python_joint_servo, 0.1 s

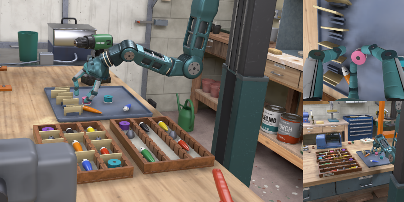R joints -12 1 110 -23 -51 -156, 524 38 36, 39 -5 -92, -91 13 -39, 39, tips 0 -27 152, 24 14 152, -25 14 152. Torso joints 770. Base. Camera 538 1486 490, -18 -94 -30, -98 16 8
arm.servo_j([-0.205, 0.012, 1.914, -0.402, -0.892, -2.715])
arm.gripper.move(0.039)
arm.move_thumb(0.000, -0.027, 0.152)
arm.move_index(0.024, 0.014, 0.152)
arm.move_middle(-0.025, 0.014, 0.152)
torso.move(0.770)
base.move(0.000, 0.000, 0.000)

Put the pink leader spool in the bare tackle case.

arm.gripper.move(0.017)
arm.move_thumb(0.000, -0.018, 0.149)
arm.move_index(0.011, 0.007, 0.147)
arm.move_middle(-0.013, 0.007, 0.147)
